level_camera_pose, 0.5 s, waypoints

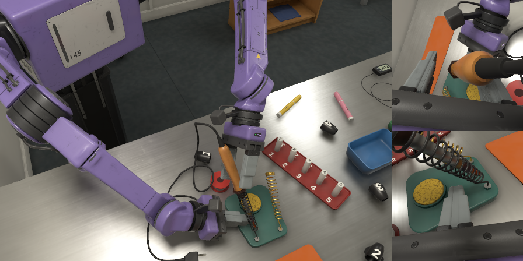R 114 790 343, 89 44 12, 14 -1 -99, 0. L 85 652 381, -16 67 -72, -49 58 65, 61. Base. Camera 822, -1 78 62, 100 1 0
R529698336589544512514499401000 L521663345484567428451558565061 B500500500

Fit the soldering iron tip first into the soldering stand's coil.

R528699336588545512514499401000 L523657352483567428451558565061
